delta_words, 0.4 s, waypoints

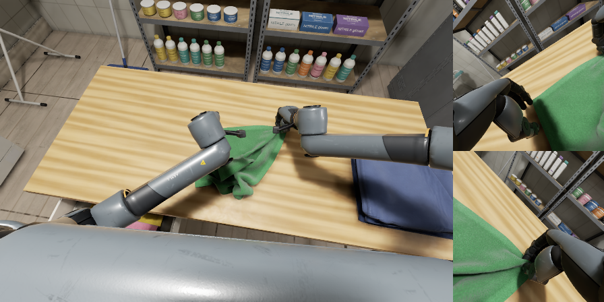R 199 654 440, 0 100 -1, -9 1 100, 1, tips 17 41 121, 25 59 125, 6 59 124, -13 53 121. L -41 622 394, 1 100 0, 9 0 -100, 37, tips 17 -20 123, 26 -74 125, 6 -74 125, -15 -74 121. Base. Head 5 62. Camera 1482, 0 88 47, 100 0 0

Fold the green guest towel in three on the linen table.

R right 0 close 1t503521491i499483493m500491496r500501500 L right 13 down 13 away 24 cw 1 open 1t500500500i500500500m500500500r500500500 B500500500 E499500
